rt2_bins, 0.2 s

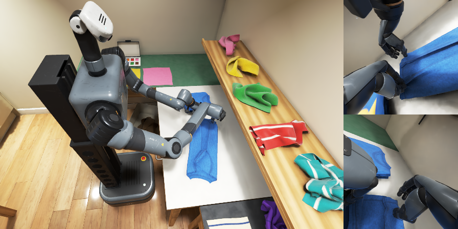R 669 63 850, 2 2 -100, 77 64 2, 32, tips 17 23 123, 26 71 125, 6 71 125, -15 71 121. L 558 112 832, 1 0 -100, -100 0 -1, 0, tips 15 -46 122, 24 -49 124, 6 -52 125, -13 -48 121. Base. Camera 240 -573 1721, 13 63 -77, 99 -14 5

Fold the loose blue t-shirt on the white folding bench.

0 129 129 127 125 131 128 170 128 128 128 128 128 128 128 128 128 128 128 128 129 129 126 128 128 128 255 128 128 128 128 128 128 128 128 128 128 128 128 128 128 128
